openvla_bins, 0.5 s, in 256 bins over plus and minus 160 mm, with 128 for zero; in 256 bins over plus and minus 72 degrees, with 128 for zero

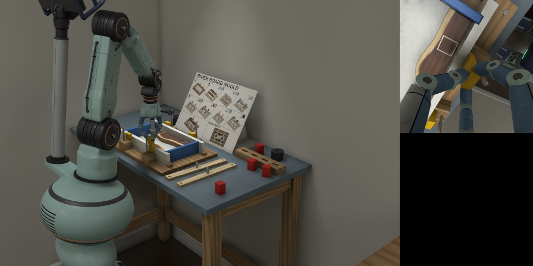R -199 15 2127, 1 95 31, -76 21 -61, 18, tips 0 -6 145, 19 10 146, -21 12 146. Base. Camera 931, 0 -93 -37

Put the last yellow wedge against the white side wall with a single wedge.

128 133 130 128 128 128 6 128 128 128 128 128 128 128 128 128 128 128 128
